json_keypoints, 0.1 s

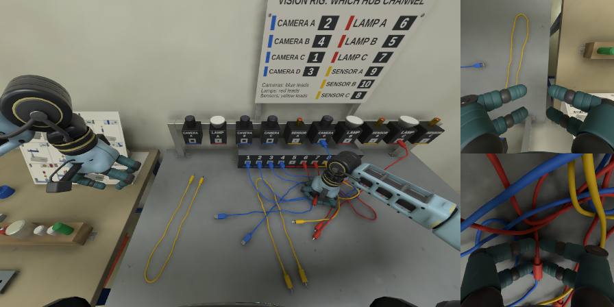R 426 -343 -8, 0 0 -100, -57 -82 0, 3, tips 19 -9 109, 19 10 109, -19 14 109, -19 -13 109. L 345 288 236, -1 0 -100, 0 100 0, 25, tips 19 21 109, 19 -21 109, -19 -21 109, -19 21 109. Base. Head 0 47. Camera 132 1 575, 68 0 -73, 0 -100 0
{"right": {"points": [426.9, -343.2, 112.5, 433.0, -334.0, -7.5, 419.9, -352.8, -7.5], "thumb": [18.6, -9.3, 109.1], "index": [18.6, 9.9, 109.0], "middle": [-18.6, 13.6, 109.1], "ring": [-18.6, -13.3, 109.0]}, "left": {"points": [346.0, 287.7, 356.0, 345.3, 310.2, 236.0, 345.2, 264.9, 236.0], "thumb": [18.6, 20.9, 108.6], "index": [18.6, -20.6, 108.8], "middle": [-18.6, -20.6, 108.8], "ring": [-18.6, 20.5, 109.2]}, "base": [0.0, 0.0, 0.000], "head": [0.000, 0.815]}

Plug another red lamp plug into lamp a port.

{"right": {"points": [426.5, -343.9, 110.3, 431.7, -335.9, -9.7, 420.2, -352.3, -9.6], "thumb": [18.6, -4.3, 109.1], "index": [18.6, 4.9, 109.0], "middle": [-18.6, 13.9, 109.8], "ring": [-18.6, -14.7, 109.0]}, "left": {"points": [346.3, 287.2, 356.1, 345.6, 310.1, 236.1, 345.5, 264.4, 236.1], "thumb": [18.6, 21.0, 108.7], "index": [18.6, -20.6, 108.6], "middle": [-18.6, -20.6, 108.6], "ring": [-18.6, 20.5, 108.6]}}
